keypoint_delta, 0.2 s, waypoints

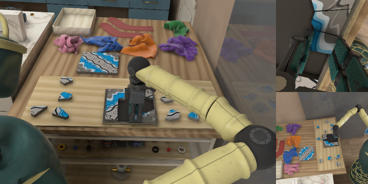R 37 750 832, 0 100 0, 8 0 -100, 38. Base. Camera 1615, 4 60 80, 100 -6 0

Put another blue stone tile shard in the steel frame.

R500502500499500515502500485 B500500500
